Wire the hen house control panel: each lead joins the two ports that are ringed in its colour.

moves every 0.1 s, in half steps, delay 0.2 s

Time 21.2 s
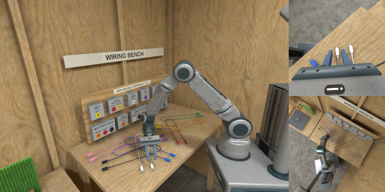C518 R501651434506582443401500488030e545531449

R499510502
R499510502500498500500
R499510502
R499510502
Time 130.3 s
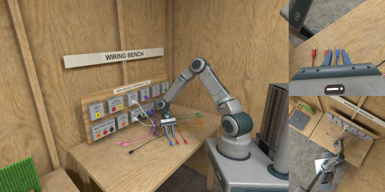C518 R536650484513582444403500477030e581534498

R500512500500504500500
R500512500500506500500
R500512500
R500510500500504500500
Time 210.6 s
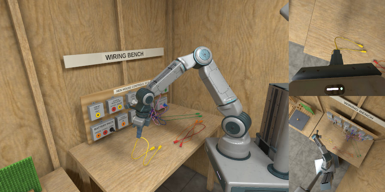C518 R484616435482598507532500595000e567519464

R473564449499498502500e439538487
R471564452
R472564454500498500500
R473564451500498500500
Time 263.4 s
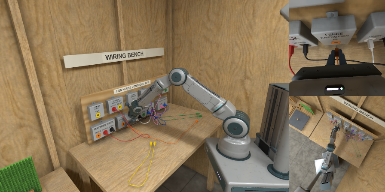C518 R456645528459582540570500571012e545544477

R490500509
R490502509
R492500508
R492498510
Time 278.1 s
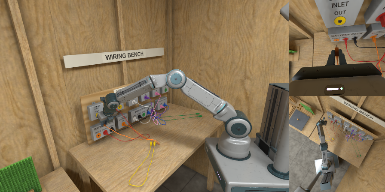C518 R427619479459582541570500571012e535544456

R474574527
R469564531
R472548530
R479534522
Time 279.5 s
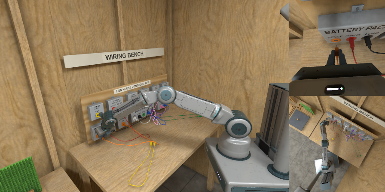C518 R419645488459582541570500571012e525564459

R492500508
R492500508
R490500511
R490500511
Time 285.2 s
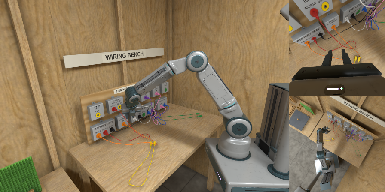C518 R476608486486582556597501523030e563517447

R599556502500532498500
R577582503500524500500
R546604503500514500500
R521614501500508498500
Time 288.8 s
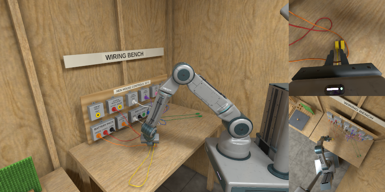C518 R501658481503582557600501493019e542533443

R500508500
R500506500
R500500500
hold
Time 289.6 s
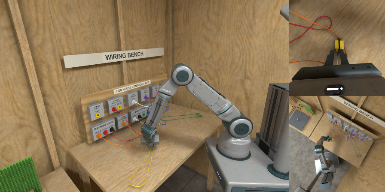C518 R501659481503582557600500493019e541534443

R500500500
R500498502
R500498508
R502498516
R502500522
R502500522
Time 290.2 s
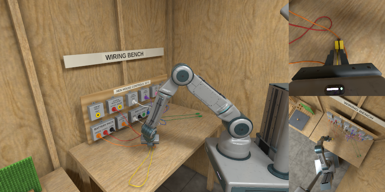C518 R501659482503582557600500494019e541533443

R502500522
R503500520500502500480
R501500514
hold
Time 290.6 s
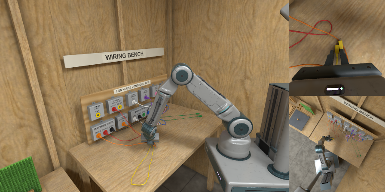C518 R502659487504582557600500493012e541533445

hold
hold
hold
R502492516
R504482532
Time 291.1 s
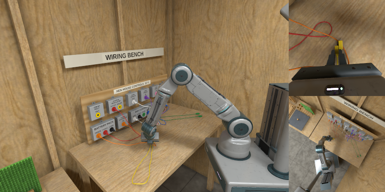C518 R502659487504582557600500493011e541534446

R504454540
R503430534
R501404520
R498394507500498500500
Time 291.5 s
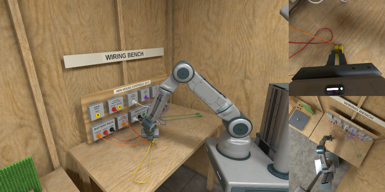C518 R502651494504582557600500493011e547529449

R489390499500496500500e568450501
R479392497500494500500
R466394496500492500500
R455398493500488500500
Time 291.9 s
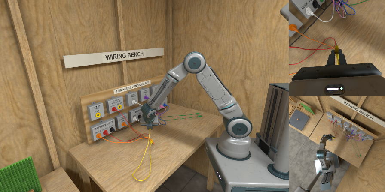C518 R500630494502582557600501495011e560519449

R437408489502480500500
R423422489502474500500
R406444487500468500500
R395462485500464500500
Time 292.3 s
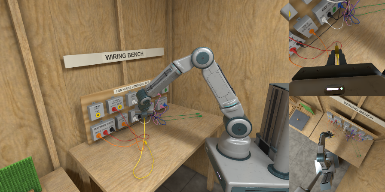C518 R488611492495582557600500508011e565516448

R386474483500460500500
R384480482500460500500e457530519
R386482481500458502500e456534523
R386482483500458502500e456538523
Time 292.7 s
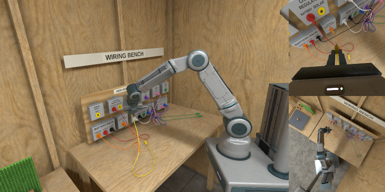C518 R466605489481582553594500533011e558520450

R386482483500458502500e452542521
R386484483500460502500e448548521
R391496493500464502500e444558524
R400508505500470502500e440566525
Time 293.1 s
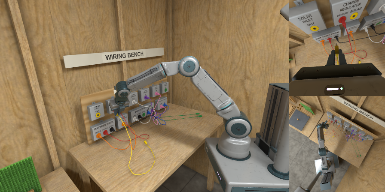C518 R444601485467582546581500559011e548529454

R416524519500480500500e444570524
R433532527502488500500
R454534528502494501500
R470528522
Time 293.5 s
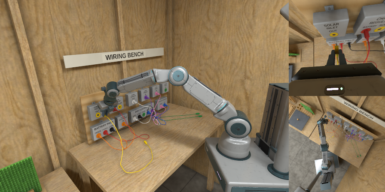C518 R426605488460583540571500570011e537543459

R487514514
hold
hold
hold
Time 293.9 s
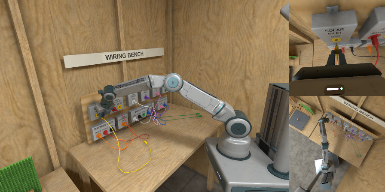C518 R422609491459582540570500571011e533548460

R500500502
R498498507
R494496510500500502500
R492496510
R492500510502500501500
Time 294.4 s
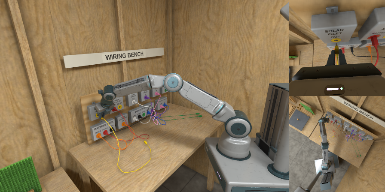C518 R422609491459582540570500571011e533548460

R492500508
R490500509
R486498512
R483500515
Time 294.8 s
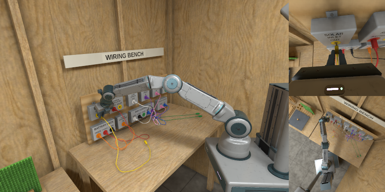C518 R421608493459581541570500571011e532551460

R480500518
R477500522
R497504503500500500500 B500500500
hold
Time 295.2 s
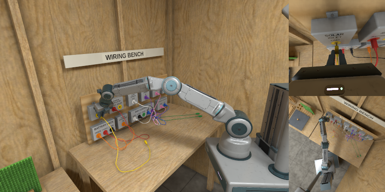C518 R420608493461583540571499571011e530553460

hold
R499500502
hold
hold
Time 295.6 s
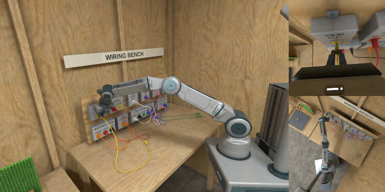C518 R420609493461583540571499571012e531552460

R500500502
R504500499
hold
hold
hold
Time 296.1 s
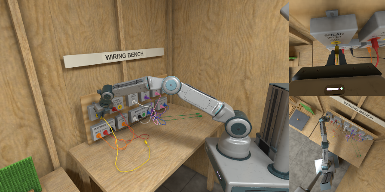C518 R421609493461582541571499571012e531551460

hold
R497500497
R495500495
R497500495
hold
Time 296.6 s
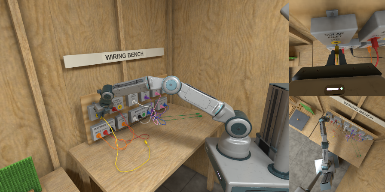C518 R420609492461583540571499571012e531552460

hold
hold
hold
R501500504
R504498507
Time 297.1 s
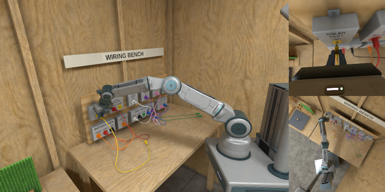C518 R420609492461583540571499571012e531552460

hold
hold
hold
hold
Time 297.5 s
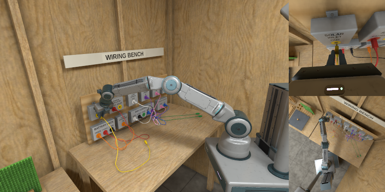C518 R421608492461583540571499571012e531551460

hold
R499500502
R497500505
R495500505
R495500505
hold
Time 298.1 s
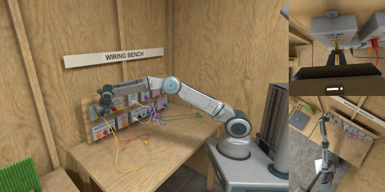C518 R420609493461583540571499571012e531552460

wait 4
R495500503
hold
R495498505
R496498507
hold
R498500507
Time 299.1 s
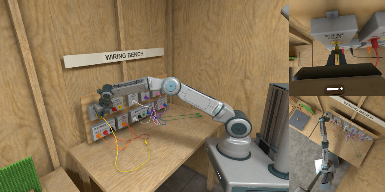C518 R420608493461583540571499571012e530553460

R498502509
hold
R496502507
R495504505
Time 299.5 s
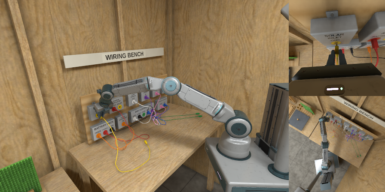C518 R420608493461583540571499571012e531552460

hold
hold
R493502504
hold
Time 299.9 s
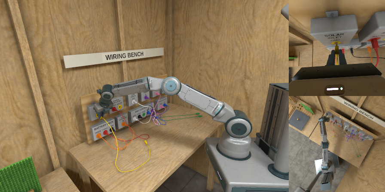C518 R420609493461583540571499571012e531553460

R493500504
R495498503
R493496504
hold
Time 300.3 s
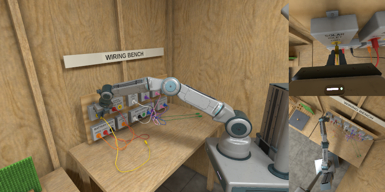C518 R420609493462583540571499570011e530553460

R495494505
R498494507
R498494509
R501496510
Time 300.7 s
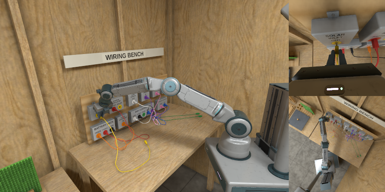C518 R420608492461583540571499571012e530553460

R501496512
R501498512
R501500512
R501502512
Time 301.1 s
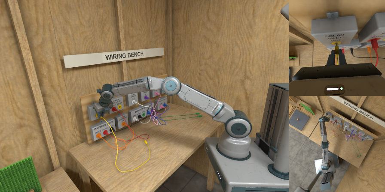C518 R420608493461583539570500571011e531552460

R501504514
R501506512
R499506511
R496506509
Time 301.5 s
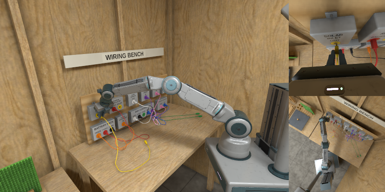C518 R421608493461583540570500571011e531552461

R496506507
R493508506
R493508504
R490506502
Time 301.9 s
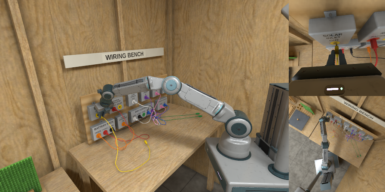C518 R421609493461583540571499571011e531552461

R490504502
R490502502
R490500501
R490498501
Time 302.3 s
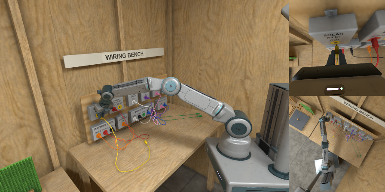C518 R421609493462583540571499570011e530553460

R490498501
R492496502
R492494502
hold
